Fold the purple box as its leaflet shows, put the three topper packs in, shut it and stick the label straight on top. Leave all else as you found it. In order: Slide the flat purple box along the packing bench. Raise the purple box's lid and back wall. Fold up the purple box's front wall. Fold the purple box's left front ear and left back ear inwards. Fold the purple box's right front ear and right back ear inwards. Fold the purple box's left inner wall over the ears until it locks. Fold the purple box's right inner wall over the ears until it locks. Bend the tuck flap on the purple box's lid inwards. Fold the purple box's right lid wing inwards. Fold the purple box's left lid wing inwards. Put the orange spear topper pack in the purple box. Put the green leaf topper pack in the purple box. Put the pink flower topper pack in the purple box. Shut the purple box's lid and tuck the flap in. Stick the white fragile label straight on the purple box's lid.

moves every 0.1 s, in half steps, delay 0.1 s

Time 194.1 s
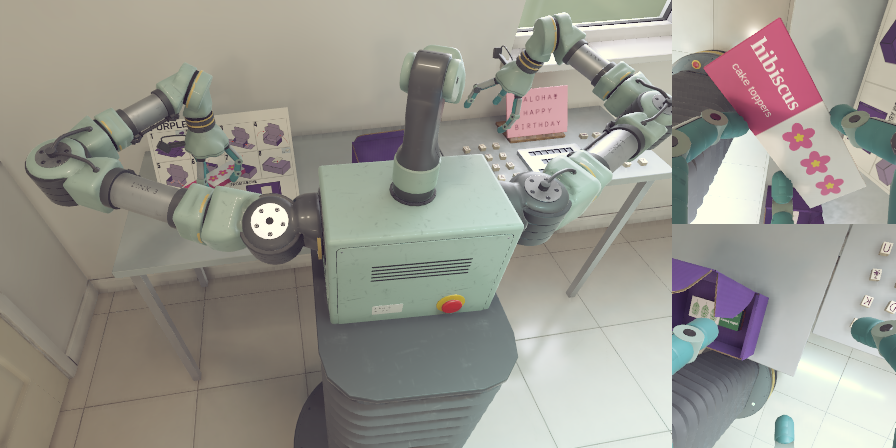C546 R601651500469593521594533497110t500437646i555532647m445532647e654616429 L426660442500600500425500567064t500546647i531480646m469480646e384609386

hold
R501502497 L501502497
R501514497e496518505 L501514497e500516504
R501532497e498534504 L501532497e500532504
R501552497e498550504 L501552497e500548504
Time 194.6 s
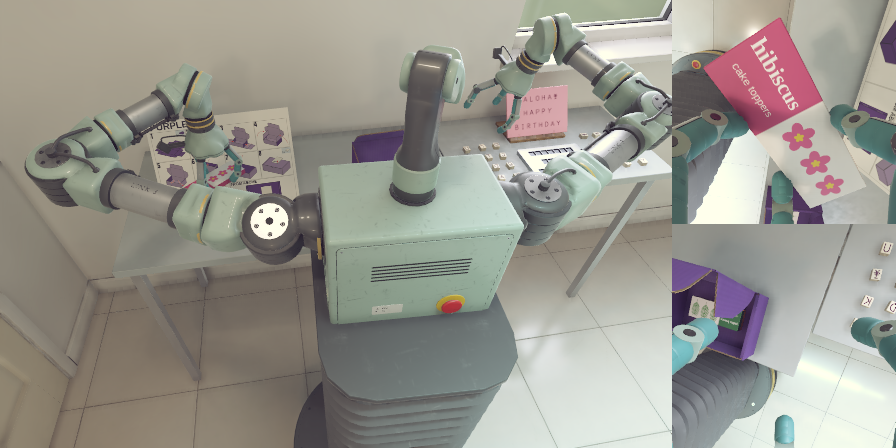C546 R601652500469593521594533497110t500437646i555532647m445532647e654618429 L426662442500600500425500567064t500546647i531480646m469480646e384611386

R501556497e498554504 L501556497e500552504
R499550498e498550504 L501550497e502546503
R501546497e496550505 L501546497e502548503
R501550497e496554505 L501550497e500552504
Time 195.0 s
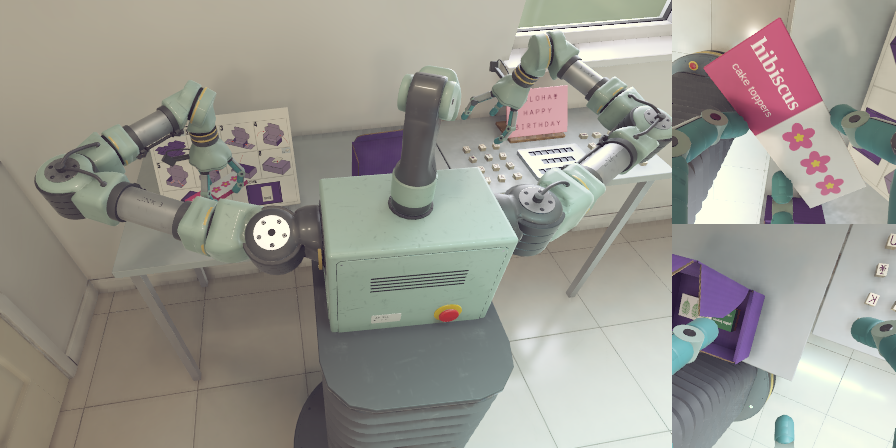C546 R601662500469593521594533497110t500437646i555532647m445532647e654627429 L426671442500600500425500567064t500546647i531480646m469480646e384620386

R501546497e498550504 L501548497e502550506
R501542497e496546505 L499542498e502546506
R499540498e496544505 L499540498e502544503
R501542497e496548505 L499540498e503548505
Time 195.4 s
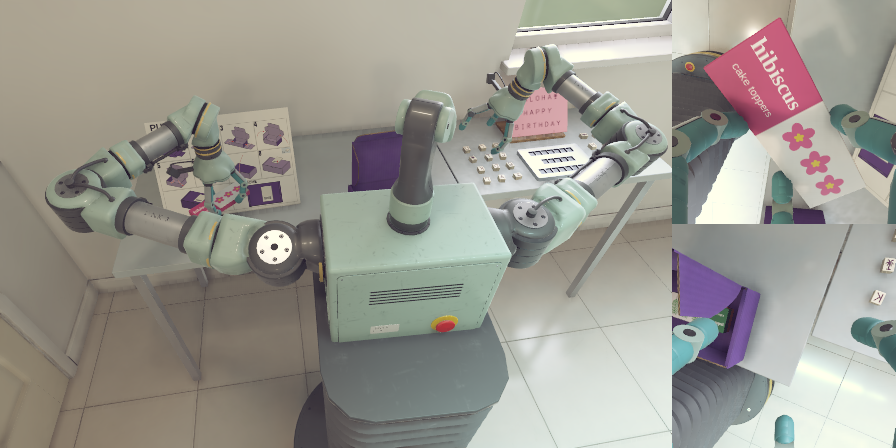C546 R601671500469593521594533497110t500437646i555532647m445532647e654635429 L425680442500600500425500567064t500546647i531480646m469480646e384628386

R501534497e494544506 L501534497e503546505
R501520497 L501520497
hold
hold
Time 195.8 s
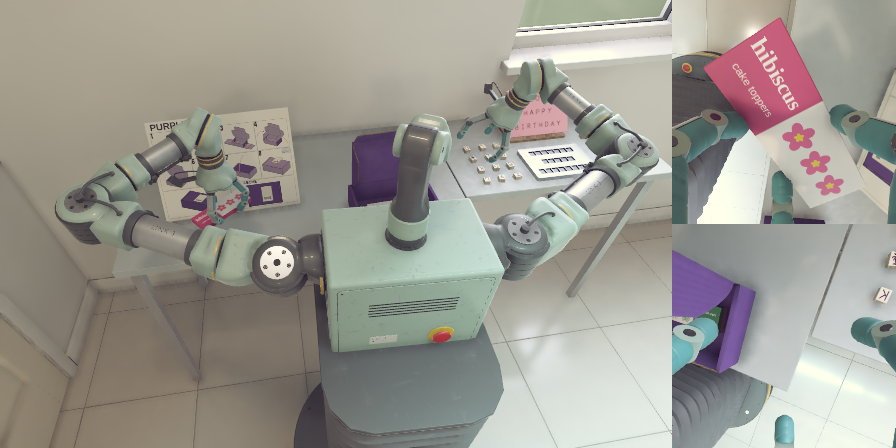C546 R601676500469593521594533497110t500437646i555532647m445532647e653641429 L425685442500600500425500567064t500546647i531480646m469480646e384635386

hold
hold
hold
hold
hold
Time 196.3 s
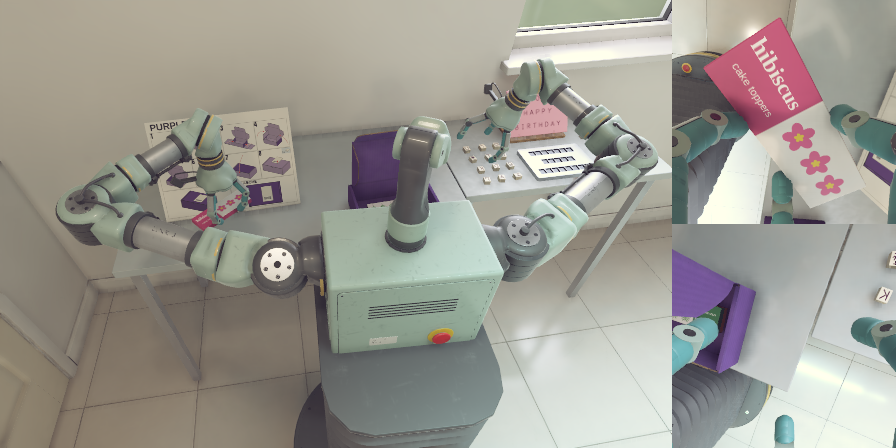C546 R601676500469593521594533497110t500437646i555532647m445532647e653641429 L425685442500600500425500567064t500546647i531480646m469480646e384634386

L498498497
L494496494500498500500
L490496492
L486494490500496500500
L482494488500494500500e497494485
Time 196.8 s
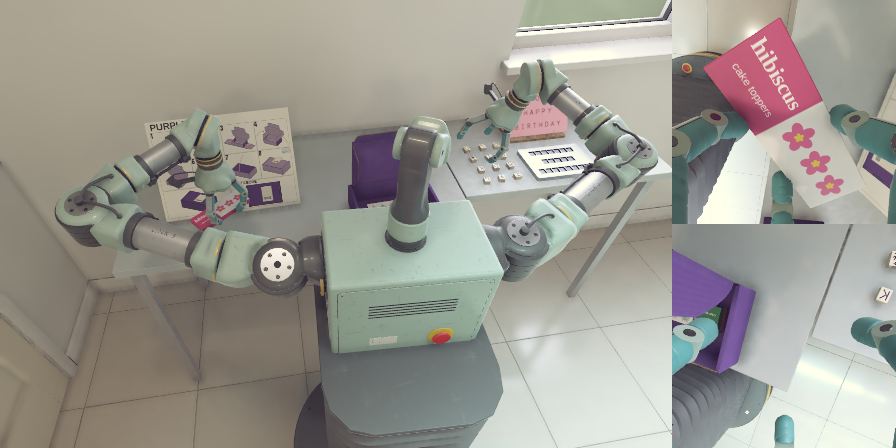C546 R601676500469593521594533497110t500437646i555532647m445532647e653641429 L424685441500600499425500566064t500546647i531480646m469480646e384635384

L479492485500494500500e497492481
L477492484500492500500e496488476
L474492481500492500500e495496474
L473494480500492500500e495496470
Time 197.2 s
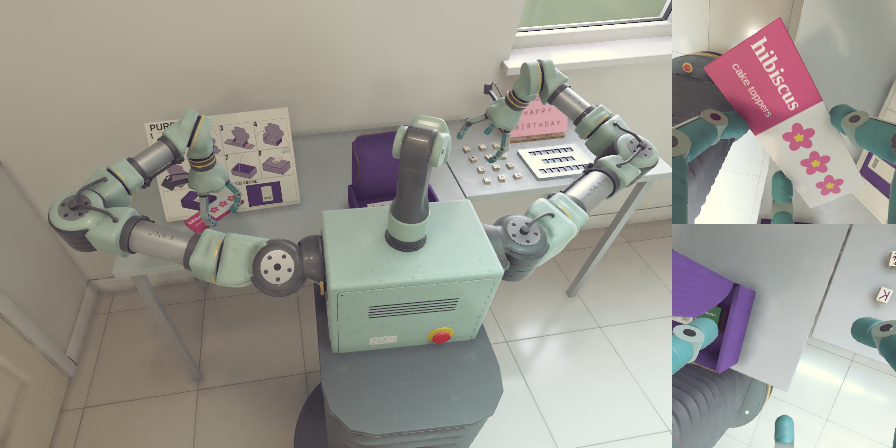C546 R601676500469593521594533497110t500437646i555532647m445532647e654641429 L420684439500600499422500563064t500546647i531480646m469480646e383634380

L470494476501492502500e495502470
L471494474501490502500e495500467
L471496474500490500500e494504466
L471498474500488500500e497504469
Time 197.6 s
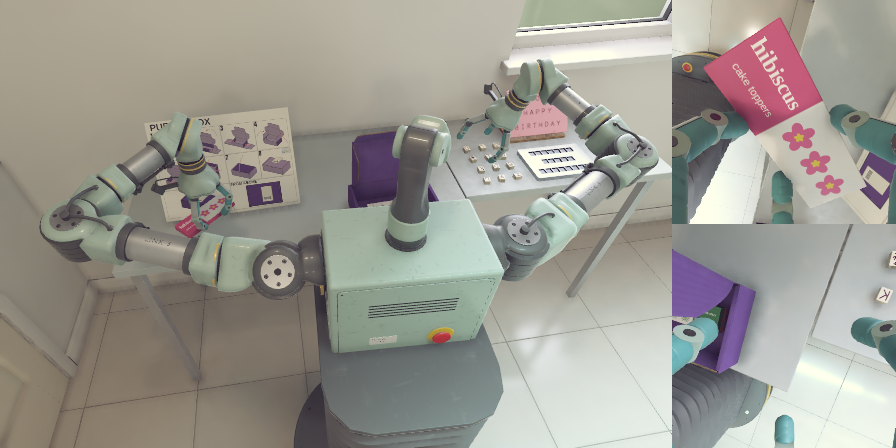C546 R601676500469593521594533497110t500437646i555532647m445532647e654640429 L415683435500600500419500558064t500546647i531480646m469480646e382634374

L473500472500490500500e495510467
L474502471498490501500e496512472
L478504469498490501500e496516472
L479506471498490501500e496516472
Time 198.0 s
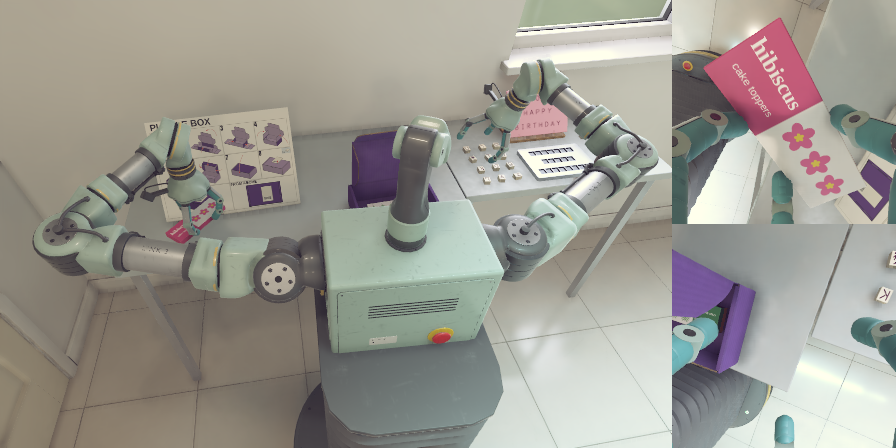C546 R601676500469593521594533497110t500437646i555532647m445532647e654641429 L411684431500600499415500553064t500546647i531480646m469480646e381637368

L484510472500490500500e497518473
L488512474500492500500e498520478
L492514477500492500500e497526481
L496516479e499526487
